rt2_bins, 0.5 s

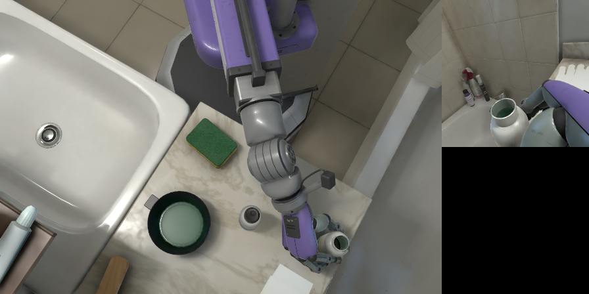R -8 680 56, -67 34 -66, 47 88 -2, 36, tips 15 16 123, 22 66 123, 4 69 123, -12 67 119, -27 63 108. Camera 198 653 911, -5 -25 -97, -97 24 -1

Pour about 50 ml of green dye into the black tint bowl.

0 128 128 124 128 128 128 197 127 125 130 128 130 129 128 128 128 128 128 128 128 128 128
